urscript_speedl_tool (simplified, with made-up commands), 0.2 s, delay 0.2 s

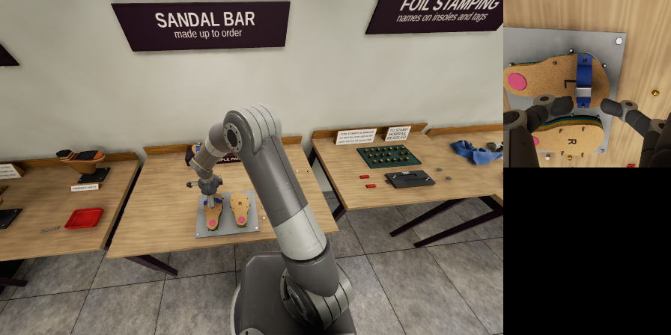R -204 791 467, -1 100 2, -10 -2 99, 36, tips 0 -31 158, 30 124 158, 0 29 160, -30 124 157. Base. Camera 1701, 0 76 65, 100 0 0

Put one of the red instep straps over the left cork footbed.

speedl(in_tool([-0.210, 0.103, -0.001, 0.03, 0.00, 0.11]), a=5)
rq_move(193)
set_thumb([0.000, 0.000, 0.000])
set_index([0.000, 0.000, 0.000])
set_middle([0.000, 0.000, 0.000])
set_ring([0.000, 0.000, 0.000])
set_base([0.000, 0.000, 0.00])
